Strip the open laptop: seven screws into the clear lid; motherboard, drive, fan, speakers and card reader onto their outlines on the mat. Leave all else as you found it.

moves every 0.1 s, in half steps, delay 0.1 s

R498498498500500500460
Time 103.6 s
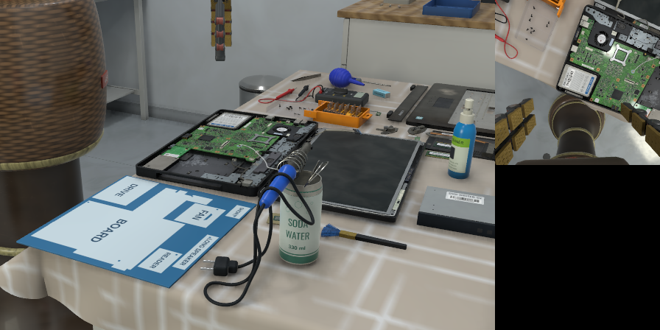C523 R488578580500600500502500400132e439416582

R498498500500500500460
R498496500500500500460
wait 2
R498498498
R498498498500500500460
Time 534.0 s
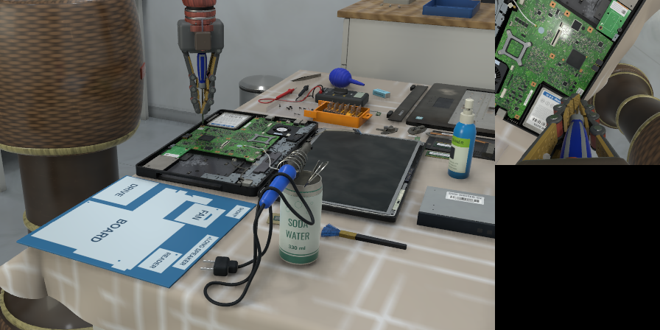C523 R478603569500600500407500462010e468431574

R498500502500378500500
R498500502500378500500
R498500502500378500500
R498500502500378500500
R498500502500378500500
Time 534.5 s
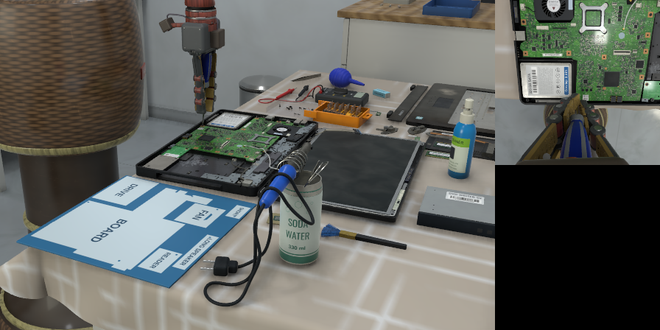C523 R479603569501600500486500401010e467431575

R498500504500378500500
R496500504500378502500
R496500504500378500500
R496500504500378500500
R496500504500378500500
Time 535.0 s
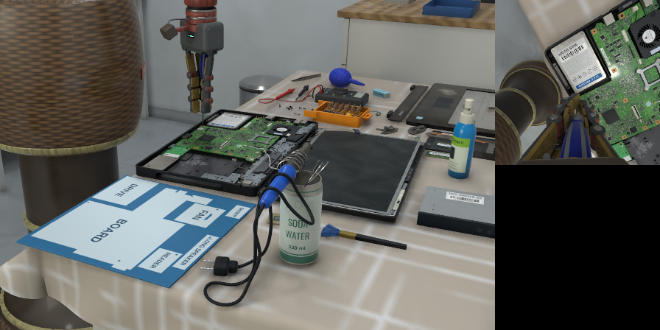C523 R479603569500600500572499431010e468431575

R496500504500378500500
R496500502500380500500
R496500502500380500500
R496500502500386500500
R496500502500424500500
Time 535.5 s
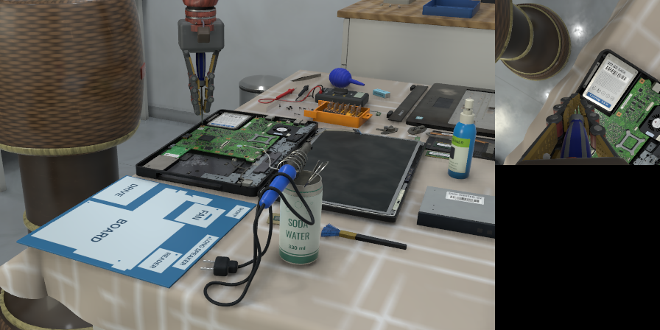C523 R478603569500600499596500528010e468431575

hold
hold
hold
R498498502
R498496502500506500500
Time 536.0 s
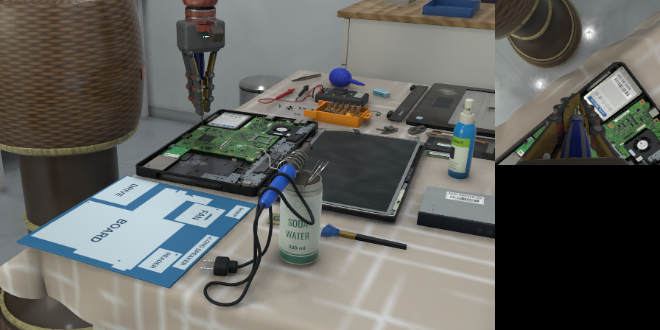C523 R478603569500600499587500549010e468431575

R498496502500546500500
R500496502500590500500
R500496500500614500500
R500498500500618500500
R498498500498618500500
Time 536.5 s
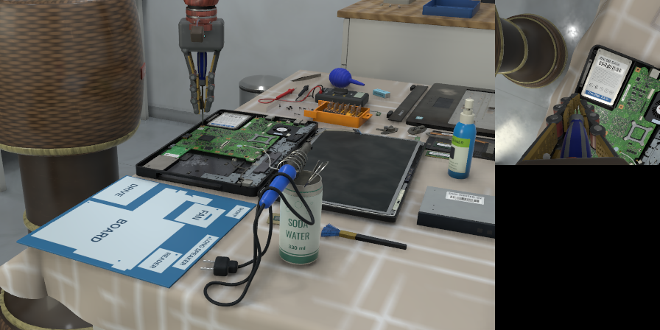C523 R479603569500600500599500489010e468430575

R498498500498618500500
R498496500500618500500
R498498500500618500500
R498498500500618500500
R498498500498618500500
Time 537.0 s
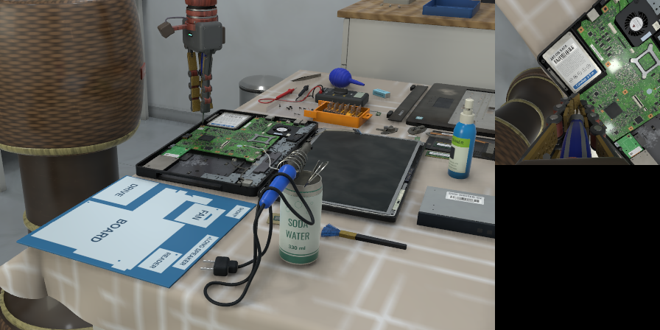C523 R479603569500600500531500405010e469430574

R496498500498618500500
R496498500500618500500
R496498500500620498500
R496498500500620500500
R496498500500618500500
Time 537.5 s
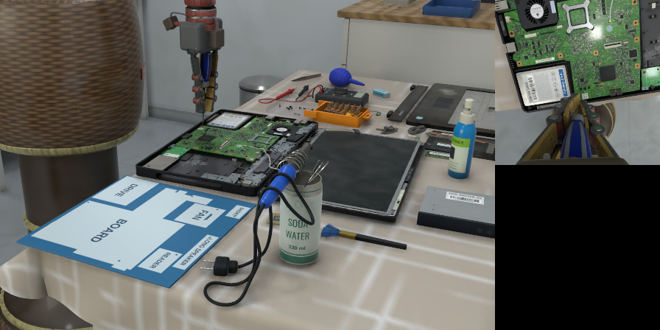C523 R479603569500600500433500426010e468431574

R496496502500618500500
R496498502500618500500
R498496502500618500500
R498496502500618500500
R498496502498618500500
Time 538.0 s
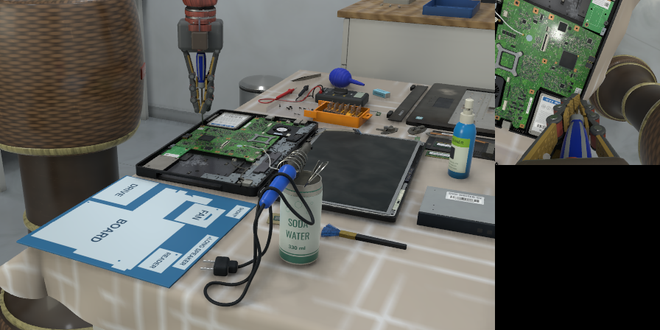C523 R478603569500600500401500510010e468431574

R496498502498618500500
R496500504498618500500e504502502
R496500504500620498500
R496498504500612498500e500504504
R498498502500572500500e506504502
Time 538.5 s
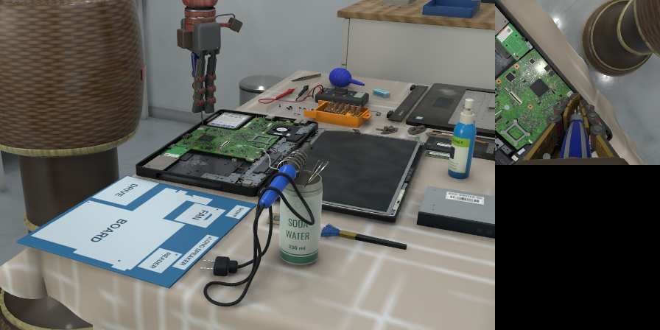C523 R478603569501600500468500595010e467431575

R498500502500528500500e512504499
R498504502e510506499
R496502502500492500500e506504500
R496502502500452500500e508506498
R496502502500410500500e508506498
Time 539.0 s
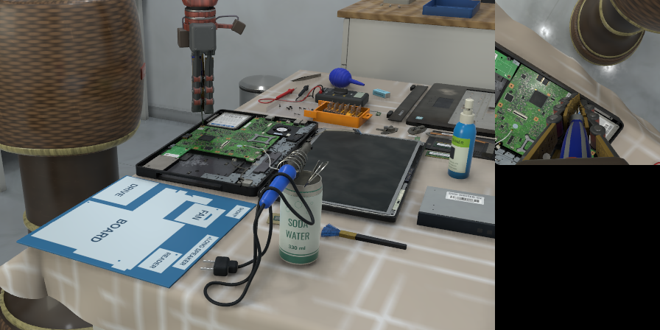C523 R478603569500600500469500595010e467431575

R496502500500384500500e510506499
R496502500500378500500e506506498
R496502500500378500500
R496502502500378500500
R498502502500378500500
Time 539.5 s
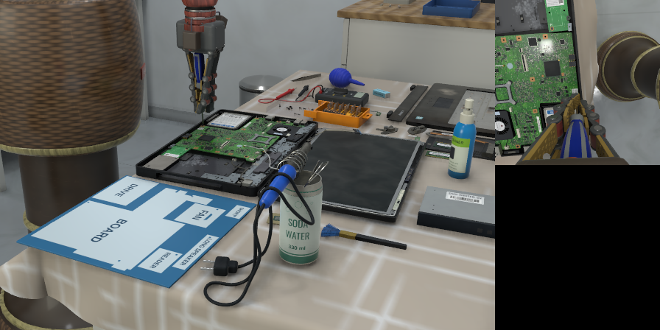C523 R478603569500600500406501534010e467431575

R498500502500378500500
R498500502500378502500
R498500502500376502500
R498500502500376500500
R498500502500378500500
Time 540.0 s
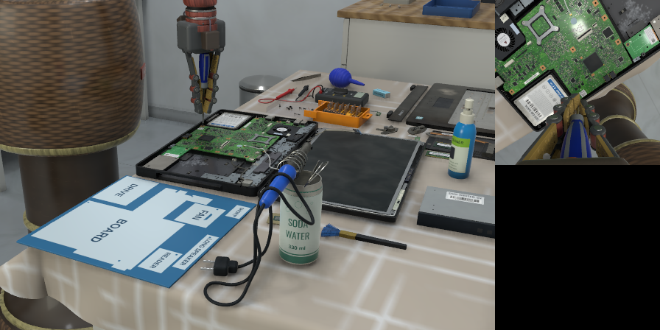C523 R479603569500600500424500435010e468431574

R498500504500378500500
R498500504500378502500
R498500504500378500500
R496500504500378500500
R496500504500378500500
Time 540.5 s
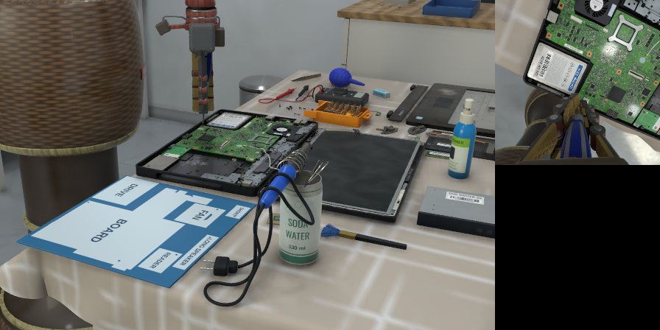C523 R479603569501600500528499404010e467431575

R496500504500378500500
R496500504500378500500
R496500502500378500500
R496500502500378502500
R494500502500378502500
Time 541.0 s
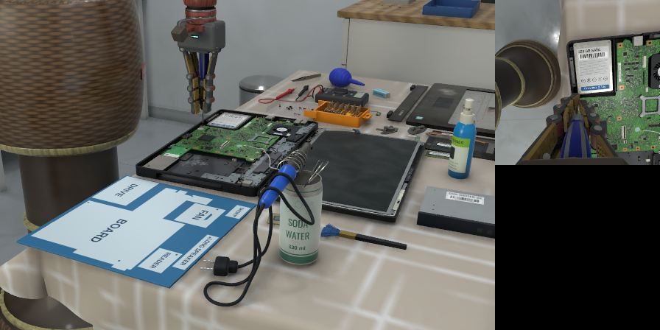C523 R479603569501600500594499466010e467431575

R494500502500378500500
R494500502500386500500
R496500502500424500500
R496500502500466500500
R498500502
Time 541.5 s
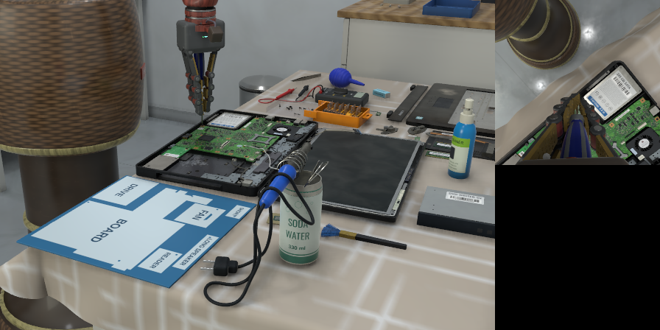C523 R478603570500600500588500548010e468431575

hold
hold
R498498502
R498496502500508500500
R500494502500546500500
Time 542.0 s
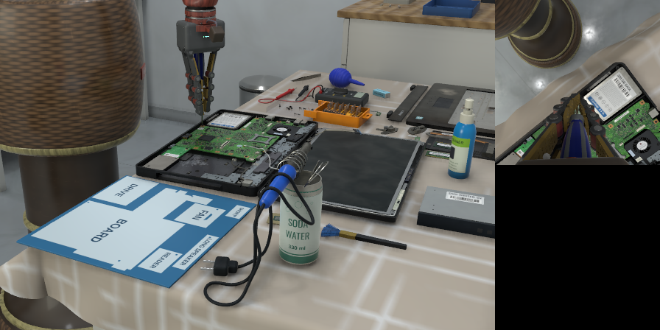C523 R478603570500600500587500549010e468431575

R500496500500590500500
R498498500500614500500
R498498500498618500500
R498496500498618500500
R500496502498618500500
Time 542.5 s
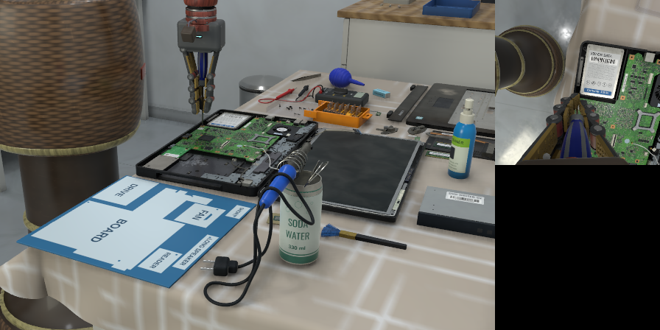C523 R479603569500600499591500460010e468430575

R498498500500620500500
R498498500500618500500
R498498498500618500500
R498498500500618500500
R496498500500618500500
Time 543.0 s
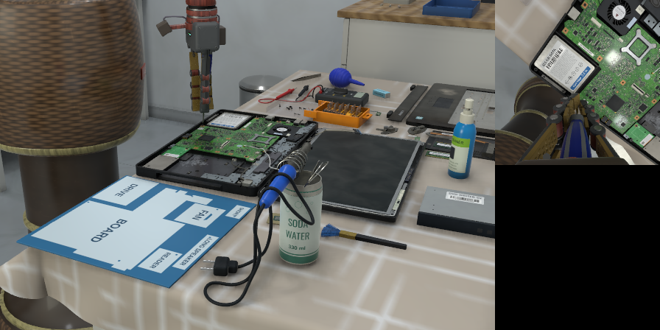C523 R479603569500600500521500402010e468430574

R496498500498618500500
R496498500498620500500
R496498502498620500500
R496496502500618500500
R498496500500618500500
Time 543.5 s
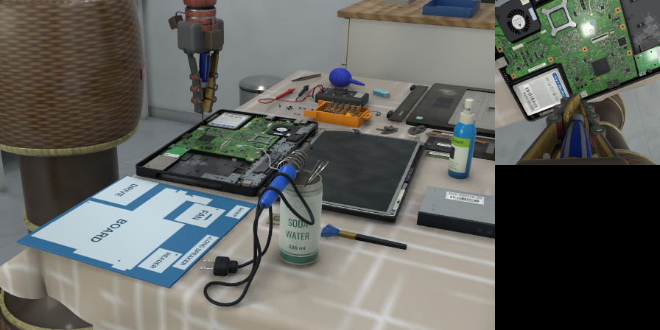C523 R478603569500600500419500441010e468431574

R498496500498618500500
R498498502498618500500
R496500502500618500500
R496498502500618498500e496504502
R494496504500618498500e500502502
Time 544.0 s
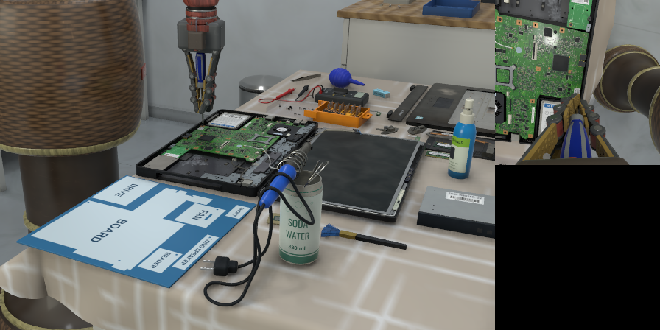C523 R478603569500600500405500531010e469431574

R496498504498618500500e508502502
R498500504500620500500e510504501
R498500504500612500500e508504500
R498500502500572500500e504504500
R496500502498528500500e504504500
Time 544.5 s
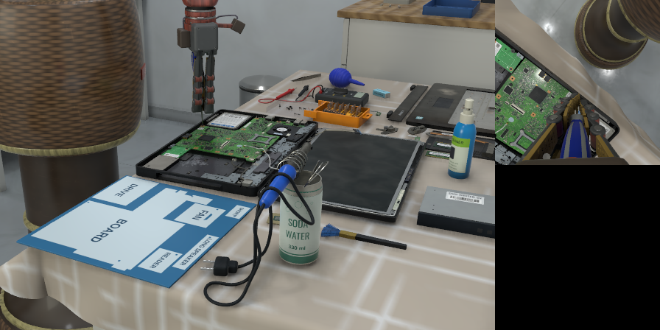C523 R478603569500600500475500597010e468431574

Re438516533
R496500502500492500500e506504500
R496500502500452500500e508504498
R498500502500410500500e508504496
R498500502500384500500e510504497
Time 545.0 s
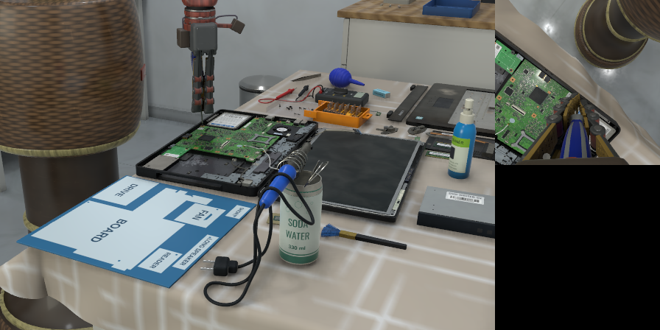C523 R478603569500600500461500592010e468431575

R498500500500380500500
R498500500502378500500
R498500500502378500500
R498500500500378500500
R498500502500386500500
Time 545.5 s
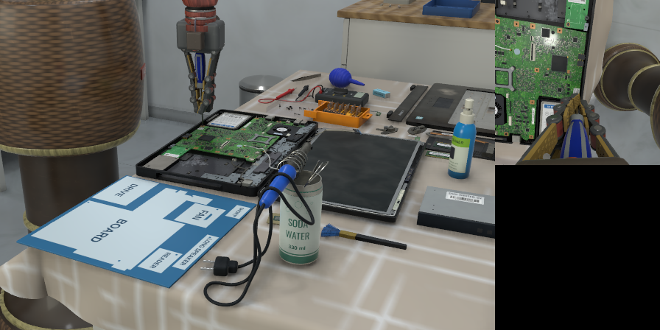C523 R478603569500600500400500503010e468431574

R498500502500426500500
R496500502500468500500
R496500502e467510518
Re467510518
Re467510518
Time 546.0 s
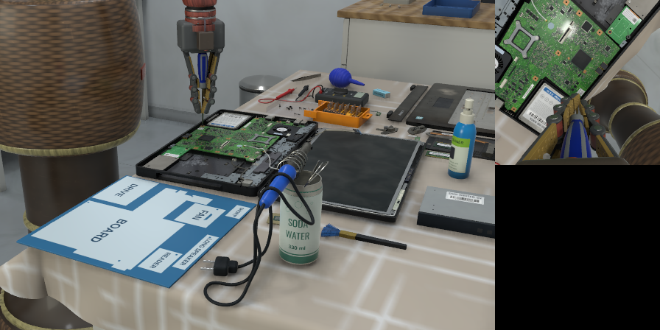C523 R478603569500600500405500469010e469431574

hold
hold
hold
hold
R498500502500470500500
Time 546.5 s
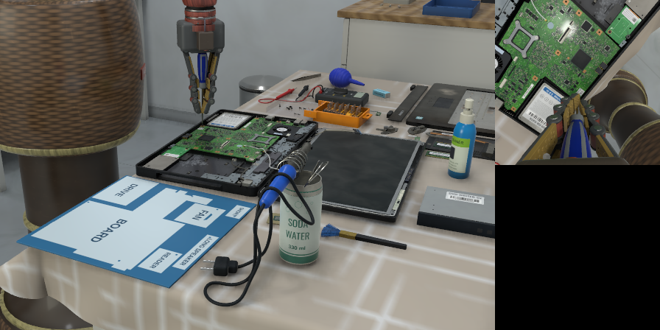C523 R478603569500600500405500469010e469431574

R500500502500438500500
R500500502500416500500
R500500502500402500500
R500500502500388500500
R500500502500382500500
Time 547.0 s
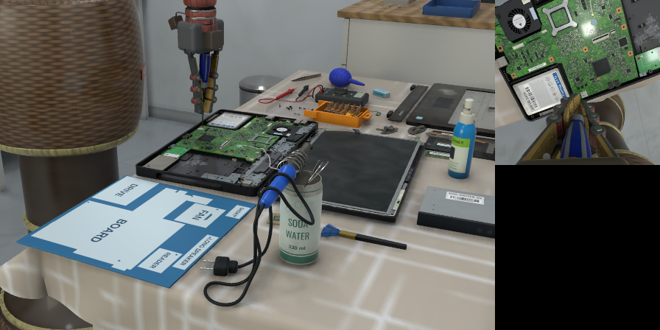C523 R478603569500600500441500419010e469431574

R500500502500380500500
R500500504500380498500
R500500504500390498500
R498500502500430500500
R498500500500472500500
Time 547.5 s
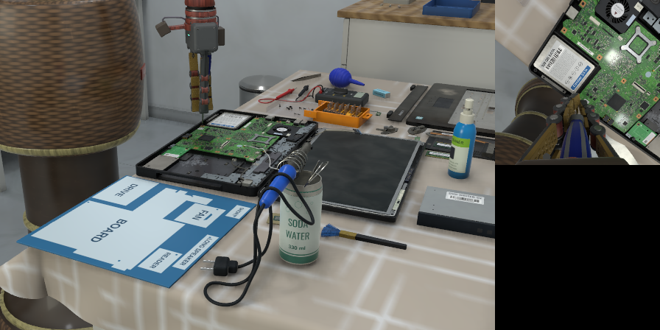C523 R479603569500600500538500408010e468431575

hold
hold
hold
hold
R500500502500492500500
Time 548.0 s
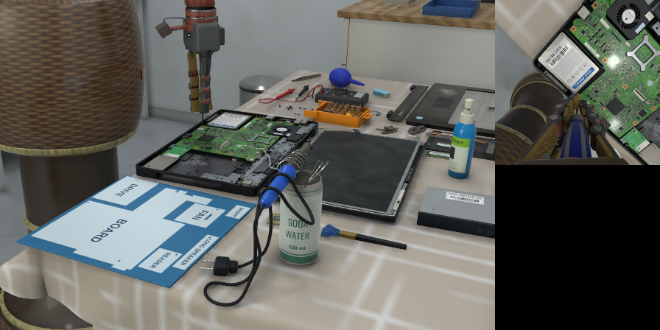C523 R478603569500600500540500408010e468431575

R500500502500454500500
R498500502500412500500
R498500502500386500500
R498500502500380500500
R498500502500380500500
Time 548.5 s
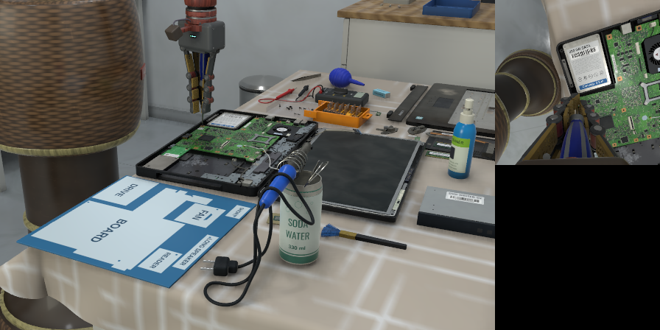C523 R478603569500600500586500448010e468431575

R496500502502380498500
R496500502502380498500
R496500502500388500500
R498500502500426500500
R498500502500468500500
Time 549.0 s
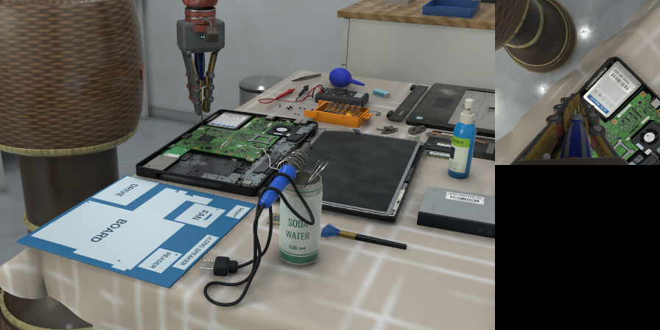C523 R478603570500600500590500544010e468431575

hold
hold
R498498500
R498496500500508500500
R500496500498544500500
